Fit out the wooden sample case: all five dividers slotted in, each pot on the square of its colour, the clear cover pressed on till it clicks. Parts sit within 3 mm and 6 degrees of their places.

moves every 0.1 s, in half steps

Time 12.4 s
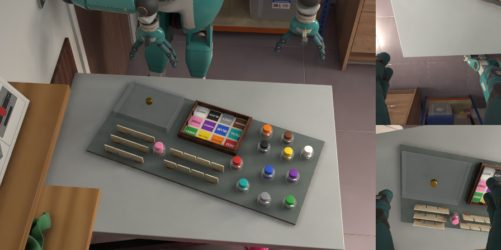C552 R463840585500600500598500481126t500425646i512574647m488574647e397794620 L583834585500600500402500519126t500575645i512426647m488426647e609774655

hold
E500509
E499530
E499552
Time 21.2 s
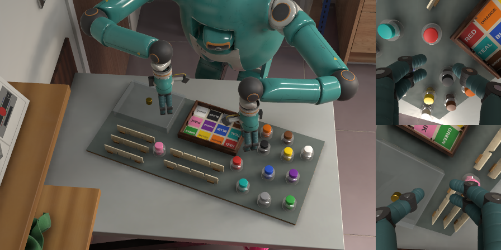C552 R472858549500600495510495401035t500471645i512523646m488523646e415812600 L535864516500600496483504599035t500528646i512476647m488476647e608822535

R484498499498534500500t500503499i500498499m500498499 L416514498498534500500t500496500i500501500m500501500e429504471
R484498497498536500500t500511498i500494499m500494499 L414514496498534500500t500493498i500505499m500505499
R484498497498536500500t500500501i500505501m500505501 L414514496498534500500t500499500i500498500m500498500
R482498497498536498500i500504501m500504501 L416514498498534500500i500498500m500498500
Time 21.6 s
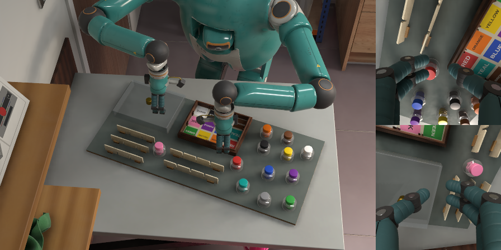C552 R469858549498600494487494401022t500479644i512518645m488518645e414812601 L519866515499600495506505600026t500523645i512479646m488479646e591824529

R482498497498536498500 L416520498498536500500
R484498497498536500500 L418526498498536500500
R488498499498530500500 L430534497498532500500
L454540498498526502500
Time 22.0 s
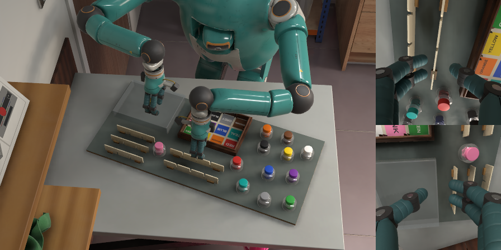C552 R465858548498600493461493408029t500476645i512522646m488522646e412812602 L500873514498600494534506594030t500524645i512477646m488477646e574828528

R498500500 L476534499498518502500
L492518500
L500504500500502500500
hold
hold
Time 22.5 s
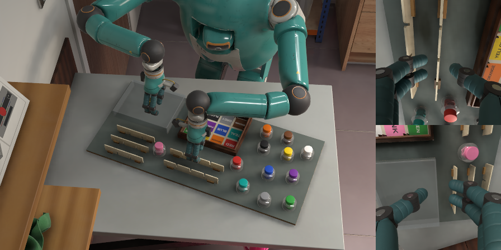C552 R465858548498600493461493408029t500476645i512522646m488522646e412812603 L498876514498600494540507592030t500524645i512477646m488477646e572830528

L498514500t500496500i500504500m500504500
L496528500
L496536500t500496500i500504500m500504500
L498532498t500496500i500504500m500504500
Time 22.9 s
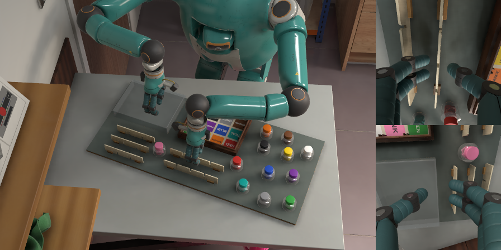C552 R465858548498600493461493408029t500476645i512522646m488522646e412812603 L498880514498600494539506592024t500521645i512480646m488480646e572832528

L500518498t500496500i500504500m500504500
L500506500500502500500t500496500i500504500m500504500
L500500500t500496500i500504500m500504500
Lt500496500i500504500m500504500
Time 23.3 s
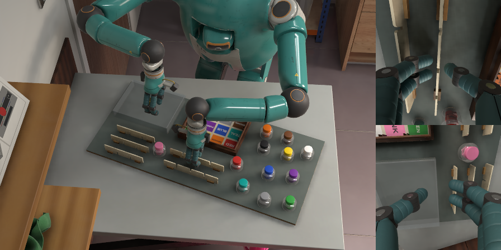C552 R465858548498600493461493408029t500476645i512522646m488522646e412812603 L497884514497600494540506591014t500516645i512485646m488485646e572833528

Lt500496500i500504500m500504500
Lt500496500i500504500m500504500
Lt500496500i500504500m500504500
Lt500496500i500504500m500504500
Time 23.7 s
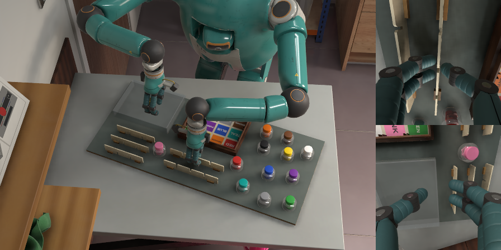C552 R465858548498600493461493408029t500476645i512522646m488522646e412812603 L497884514497600494540506591005t500511645i512489646m488489646e572833528

Lt500496500i500504500m500504500
Lt500496500i500504500m500504500
Lt500501500i500501500m500501500
L500496500t500490495i500508496m500508496
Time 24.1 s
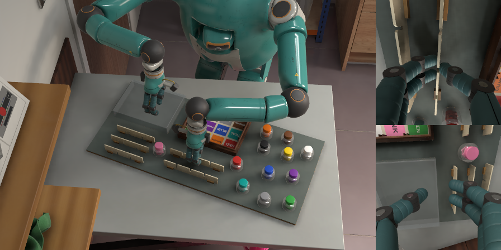C552 R465858548498600493461493408029t500476645i512522646m488522646e412812603 L497884514497600494540507591001t500509646i512492647m488492647e572833528

L500480500t500479487i500517491m500516491
L502456502t500471481i500522487m500522487
L509434518500500502500i500521488m500521488
L516428537t500474483m500521489
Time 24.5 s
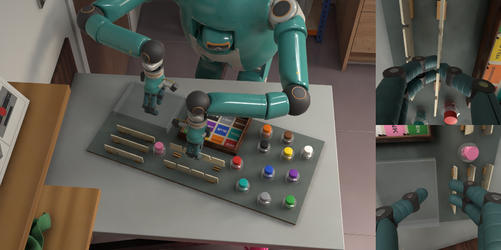C552 R465858548498600493461493408029t500476645i512522646m488522646e412812603 L498875516497600494540507591000t500507644i512493645m488493645e573829528

L529448565498500504500i500521489
L540478586
L547496596500498504500e550482502
L549500600e544478504
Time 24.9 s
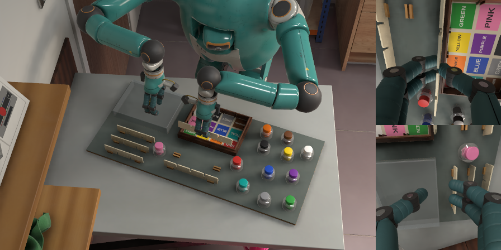C552 R465858548498600493461493408029t500476645i512522646m488522646e412812603 L506868533494600492540510591000t500507644i512493645m488493645e582825528

L549504602500500504500e540492504
L545512596
L533530570502500502500
L518536541
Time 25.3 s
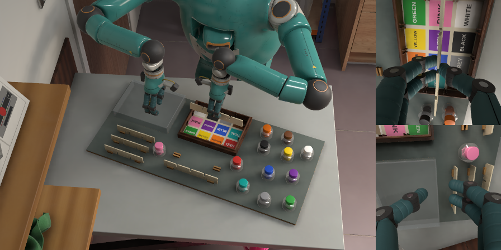C552 R465858548498600493461493408029t500476645i512522646m488522646e412812603 L515871552492599491539511591000t500507644i512493645m488493645e588826529

L509526518
L502510506
hold
hold
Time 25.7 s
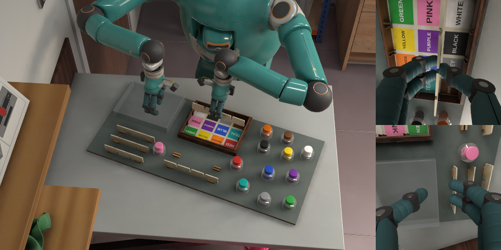C552 R465858548498600493461493408029t500476645i512522646m488522646e412812603 L517875554492599492539511591000t500507644i512493645m488493645e588828529

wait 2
L500502500
L500506500
L500510500500500498500
L500510500
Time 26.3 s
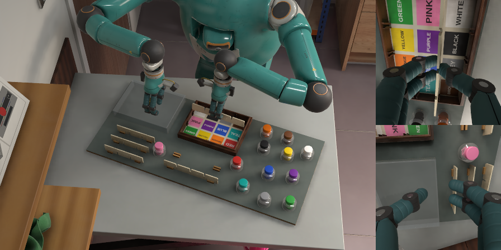C552 R465858548498600493461493408029t500476645i512522646m488522646e412812603 L517876554492599492539510591000t500507644i512493645m488493645e588828529

L502508498
L504508498
L504508500
L502510500
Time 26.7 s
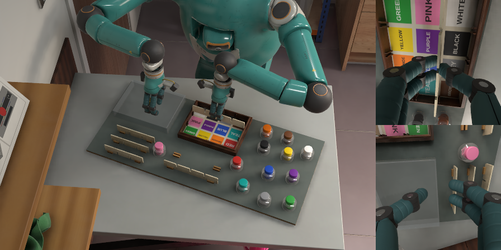C552 R465858548498600493461493408029t500476645i512522646m488522646e412812603 L517877554493599492539510591000t500507644i512493645m488493645e589829529

L502510500
L502510500500498498500
L500512500498498496500
L500512500498500496500
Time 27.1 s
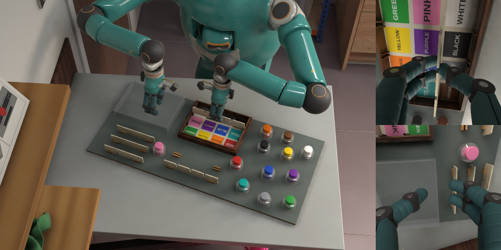C552 R465858548498600493461493408029t500476645i512522646m488522646e412812603 L517880554494599492539510592000t500507644i512493645m488493645e588831529

L500510500498500496500
L500510500498500496500
L500510500
L500508500
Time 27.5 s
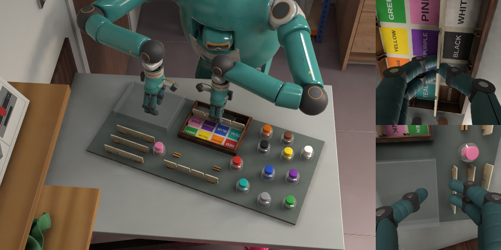C552 R465858548498600493461493408029t500476645i512522646m488522646e412812603 L517882554496599490539510591000t500507644i512493645m488493645e586832529

L502506500
hold
hold
L500500498t500487493i500511495m500511495
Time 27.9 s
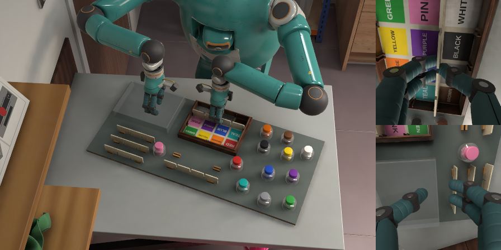C552 R465858548498600493461493408029t500476645i512522646m488522646e412812603 L517882554496599490539510591000t500507644i512493645m488493645e586832529

Lt500500501i500501500m500501500
Lt500501500i500499500m500499500
Lt500502500i500497500m500497500
Lt500503499i500496500m500496500
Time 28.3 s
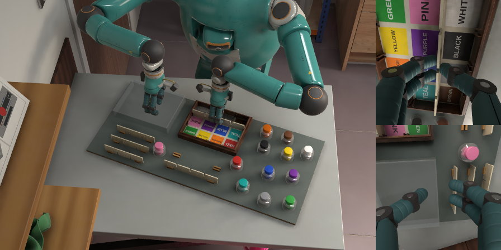C552 R465858548498600493461493408029t500476645i512522646m488522646e412812603 L517882554496599490539510591002t500510644i512491646m488491646e586832529

L500498500t500508500i500491500m500491500
L500482500t500510500i500491500m500491500
L500462498t500507501
L493444486t500504501i500496501m500496501
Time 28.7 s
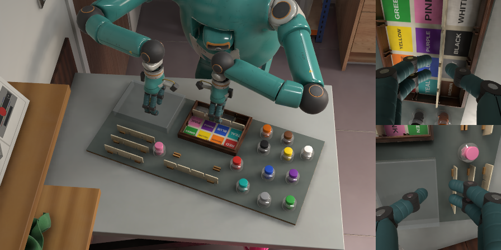C552 R465858548498600493461493408029t500476645i512522646m488522646e412812603 L517877554496599490539510591019t500519645i512482646m488482646e586830529

L485438471
L473456443502500498500
L464480422
L460496414
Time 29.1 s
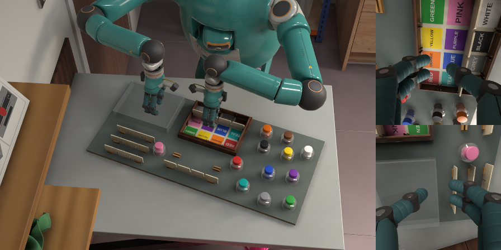C552 R465858548498600493461493408029t500476645i512522646m488522646e412812603 L510869540497600492539509592022t500520645i512481647m488481647e583824528

L458500412
L458500412500500500500
L458500412
L460502412500502500500
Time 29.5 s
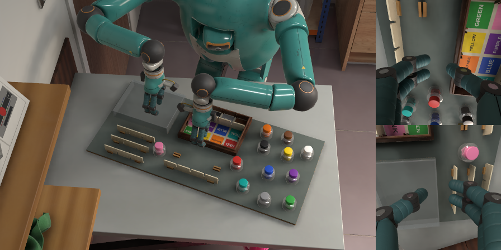C552 R465858548497600493461493408029t500476645i512522646m488522646e412812603 L502869523497600493539508592022t500520645i512481647m488481647e577824527

L460504414
L460514418500500500500
L464524426
L478536453500500500500
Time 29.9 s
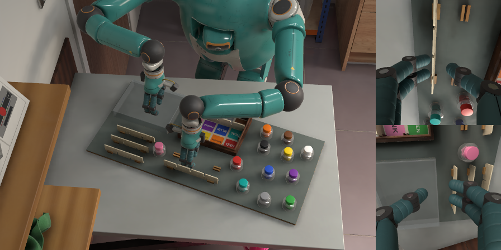C552 R465858548497600493461493408029t500476645i512522646m488522646e412812603 L494871506497600494540507591022t500520645i512481647m488481647e566824527

L489542478
L498528494
hold
L500500500
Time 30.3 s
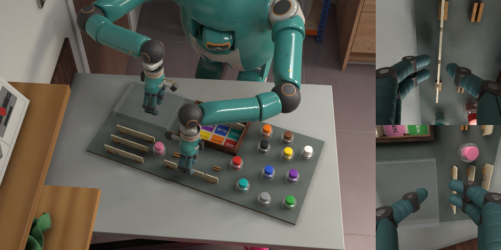C552 R465858548498600493461493408029t500476645i512522646m488522646e412812603 L492877503497600494540507591022t500520645i512481647m488481647e565827528

hold
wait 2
L500512500t500496500i500506500m500506500
L500526500
L498532500t500495500i500506500m500506500
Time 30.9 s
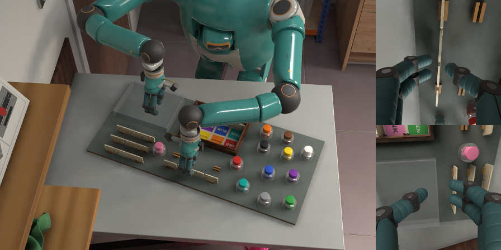C552 R465858548498600493461493408029t500476645i512522646m488522646e412812603 L492880503497600494540507591016t500517645i512484647m488484647e565828528

L498528500t500495500i500506499m500506499
L500516500i500506500m500506500
Lt500496500i500505500m500505500
Lt500496500i500505500m500505500
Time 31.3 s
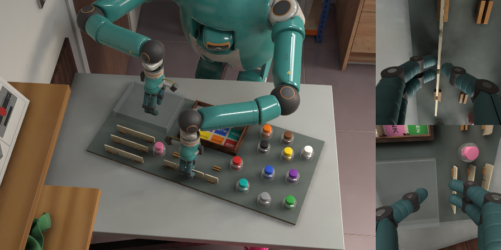C552 R465858548498600493461493408029t500476645i512522646m488522646e412812603 L492884503497600494540507591004t500512645i512491647m488491647e564830528

Lt500496500i500505500m500505500
Lt500495500
Lt500494498i500505498m500505498
Lt500483491i500513493m500513493
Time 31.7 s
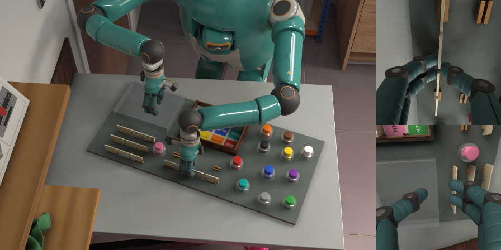C552 R465858548498600493461493408029t500476645i512522646m488522646e412812603 L492884503497600494540507591000t500510646i512493648m488493648e564830528

L500498500t500474483i500522487m500522487
L500484500t500472481i500523486m500523486
L500464502t500472482i500524487m500524487
L502440508500500502500
